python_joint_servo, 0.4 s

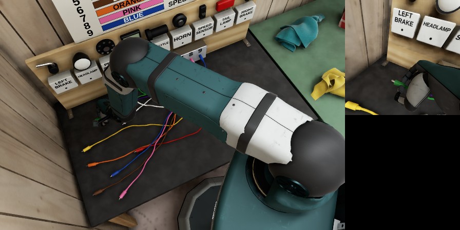R joints 13 86 80 -29 40, 660 -101 64, 29 34 -90, 72 -69 -3, 1, tips 18 35 106, 19 56 107, 6 45 63. Torso joints 935. Base. Camera 188 181 990, 21 -39 -90, -92 -39 -4
arm.servo_j([0.222, 1.504, 1.402, -0.510, 0.706])
arm.gripper.move(0.001)
arm.move_thumb(0.018, 0.035, 0.106)
arm.move_index(0.019, 0.056, 0.107)
arm.move_middle(0.006, 0.045, 0.063)
torso.move(0.935)
base.move(0.000, 0.000, 0.000)

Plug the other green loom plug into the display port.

arm.servo_j([0.277, 1.252, 1.673, -0.432, 0.923])
arm.gripper.move(0.000)
arm.move_thumb(0.020, 0.050, 0.097)
arm.move_index(0.022, 0.041, 0.098)
